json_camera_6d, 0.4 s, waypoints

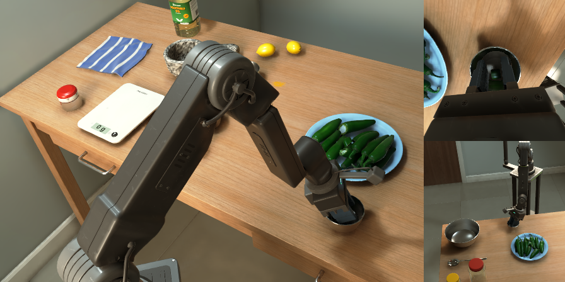R 276 143 990, 54 64 54, -12 70 -71, 26. Camera 857, -14 -71 -69
{"arm": {"position": [0.276, 0.143, 0.990], "rotation": [0.831, -0.322, -0.454, -0.118, 0.696, -0.709], "gripper": 0.026}}

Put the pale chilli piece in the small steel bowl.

{"arm": {"position": [0.264, 0.097, 0.948], "rotation": [0.805, -0.355, -0.476, -0.121, 0.686, -0.717], "gripper": 0.066}}
